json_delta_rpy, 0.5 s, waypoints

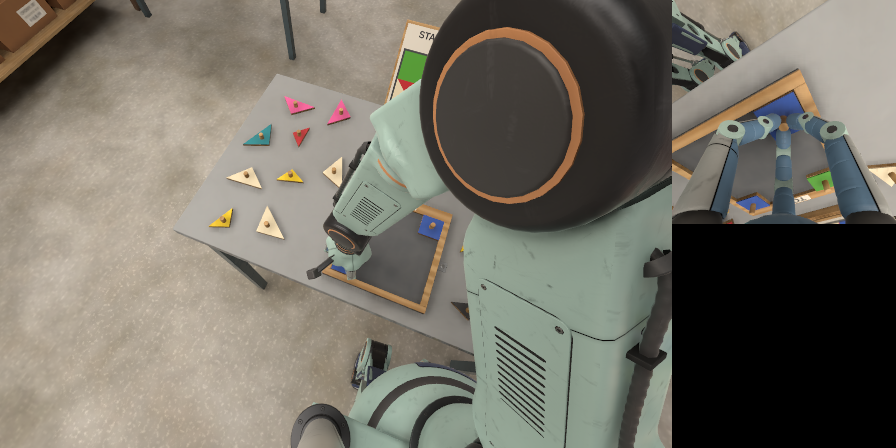R 222 279 34, 3 3 -100, 86 50 4, 7, tips 0 -13 146, 11 6 146, -9 5 146. Base. Head 21 67. Camera 26 231 714, 37 14 -92, 36 -93 0

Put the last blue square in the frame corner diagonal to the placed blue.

{"arm": {"position": {"x": -0.1, "y": 0.1, "z": 7.3}, "grip": 0.00, "thumb": {"thumb_x": 1.0, "thumb_y": 8.8, "thumb_z": -4.2}, "index": {"index_x": -8.1, "index_y": -6.9, "index_z": -5.0}, "middle": {"middle_x": 6.0, "middle_y": -4.0, "middle_z": -3.0}}}
